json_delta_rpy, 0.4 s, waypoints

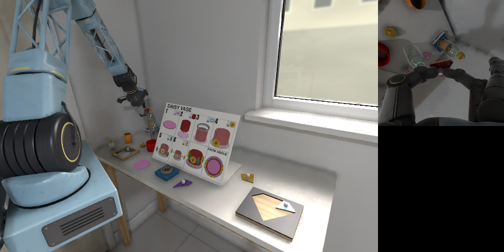R 549 581 961, 45 41 -79, 31 76 57, 9, tips 0 -18 158, 30 113 166, 0 14 160, -30 113 166. Camera 102 -534 1326, 52 77 -38, 81 -58 -6

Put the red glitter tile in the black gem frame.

{"arm": {"position": {"x": 42.1, "y": -108.1, "z": 100.5}, "rotation": {"roll": 16.8, "pitch": 3.0, "yaw": -15.6}, "grip": 0.00, "thumb": {"thumb_x": 0.0, "thumb_y": 1.5, "thumb_z": -0.2}, "index": {"index_x": 0.0, "index_y": 0.0, "index_z": -0.2}, "middle": {"middle_x": 0.0, "middle_y": -2.4, "middle_z": -1.1}, "ring": {"ring_x": 0.0, "ring_y": 0.4, "ring_z": -0.3}}}
